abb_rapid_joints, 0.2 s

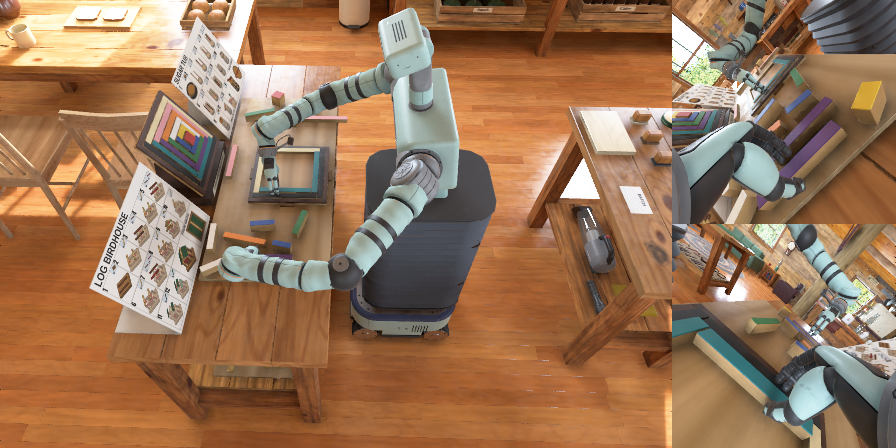R joints 60 29 -46 80 113 -79 -22, 494 9 844, -12 15 -98, -1 99 15, 24, tips 12 18 104, 17 56 105, 3 55 104. L joints 58 68 -54 72 145 -87 -58, 525 330 855, 0 0 -100, 0 100 0, 30, tips 12 -18 105, 17 -60 105, 3 -61 105. Torso joints 219. Base. Camera 256 1052 2048, 2 -60 -80, -100 -3 -1
T_ROB_R: MoveAbsJ [59.7,29.0,-45.7,80.4,113.1,-79.1,-21.6], vmax, fine, tool0;
T_ROB_R: g_MoveTo 24.3;
T_ROB_R: Set_thumb [12.0,18.3,104.4];
T_ROB_R: Set_index [17.4,55.6,105.1];
T_ROB_R: Set_middle [3.3,54.8,104.1];
T_ROB_L: MoveAbsJ [58.2,67.7,-53.5,72.4,144.9,-87.0,-57.7], vmax, fine, tool0;
T_ROB_L: g_MoveTo 30.4;
T_ROB_L: Set_thumb [12.4,-17.9,104.6];
T_ROB_L: Set_index [17.5,-60.5,105.4];
T_ROB_L: Set_middle [3.0,-61.2,105.5];
Set_torso [219.0];
Set_base [0.0,0.0,0.0];

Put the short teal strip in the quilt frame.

T_ROB_R: MoveAbsJ [60.3,31.4,-45.4,83.7,114.6,-80.1,-19.0], vmax, fine, tool0;
T_ROB_R: g_MoveTo 38.8;
T_ROB_R: Set_thumb [12.0,13.5,103.9];
T_ROB_R: Set_index [17.4,64.0,105.0];
T_ROB_R: Set_middle [3.4,66.3,105.0];
T_ROB_L: MoveAbsJ [58.2,67.8,-53.5,72.6,144.9,-86.9,-57.6], vmax, fine, tool0;
T_ROB_L: g_MoveTo 30.7;
T_ROB_L: Set_thumb [12.4,-17.6,104.6];
T_ROB_L: Set_middle [3.0,-61.7,105.4];
Set_base [0.2,0.1,0.0];
